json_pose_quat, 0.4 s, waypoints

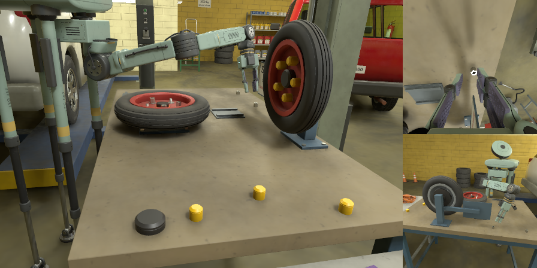R 842 191 80, 19 -25 -95, 94 33 10, 30. Base. Camera 781 -1169 357, -11 93 -35, 99 13 3
{"arm": {"position": [0.842, 0.191, 0.080], "rotation": [0.151, 0.577, 0.801, -0.046], "gripper": 0.030}, "base": [0.000, 0.000, 0.000]}

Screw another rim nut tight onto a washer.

{"arm": {"position": [0.868, 0.172, 0.061], "rotation": [0.155, 0.424, 0.889, -0.076], "gripper": 0.031}}
